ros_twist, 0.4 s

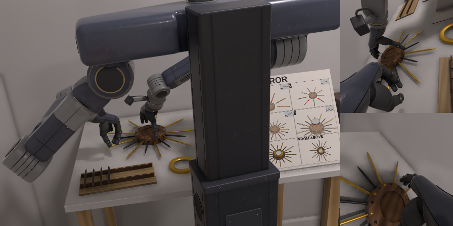R 542 83 837, 0 0 -100, 99 15 0, 96, tips 15 -27 115, 21 121 115, 5 120 117, -13 120 113, -28 115 95. L 434 233 868, 0 -1 -100, -60 80 0, 10, tips 15 -34 124, 23 -60 126, 6 -59 125, -10 -40 66, -21 -39 59. Base. Camera -773 248 1479, 90 -17 -40, -22 -97 -9

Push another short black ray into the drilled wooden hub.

right_twist: {linear: {x: -0.002, y: 0.000, z: -0.018}, angular: {x: 0.01, y: 0.00, z: -0.22}}
right_gripper: {position: 0.096}
right_thumb: {thumb_x: -0.001, thumb_y: 0.012, thumb_z: 0.006}
right_index: {index_x: 0.000, index_y: -0.018, index_z: 0.010}
right_middle: {middle_x: -0.003, middle_y: -0.015, middle_z: 0.010}
right_ring: {ring_x: 0.000, ring_y: -0.015, ring_z: 0.009}
right_little: {little_x: 0.002, little_y: -0.022, little_z: 0.017}
left_twist: {linear: {x: -0.112, y: 0.024, z: 0.002}, angular: {x: 0.01, y: -0.02, z: -0.67}}
left_gripper: {position: 0.010}
left_thumb: {thumb_x: 0.000, thumb_y: 0.000, thumb_z: 0.000}
left_index: {index_x: 0.000, index_y: 0.000, index_z: 0.000}
left_middle: {middle_x: 0.000, middle_y: 0.000, middle_z: 0.000}
left_ring: {ring_x: 0.000, ring_y: 0.000, ring_z: 0.000}
left_little: {little_x: 0.000, little_y: 0.000, little_z: 0.000}
cmd_vel: {linear: {x: 0.000, y: 0.000}, angular: {z: 0.000}}
